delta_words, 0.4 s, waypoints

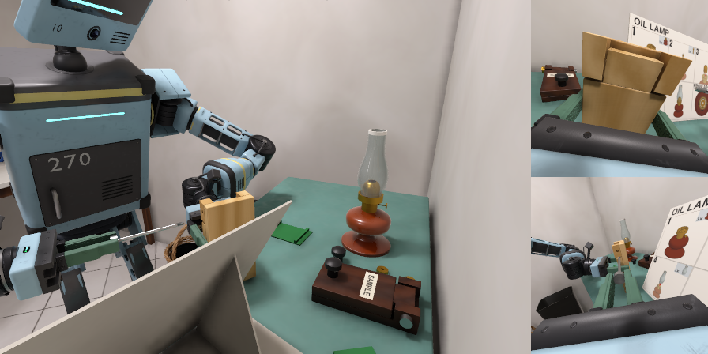R -263 264 434, 86 0 52, 52 0 -86, 18. L -76 319 537, 51 12 -85, -86 -1 -52, 100. Base. Camera 1283, 0 33 94, 100 1 0

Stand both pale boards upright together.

R right 0 close 18 L left 1 down 4 tipnear 1 close 10 B500500500
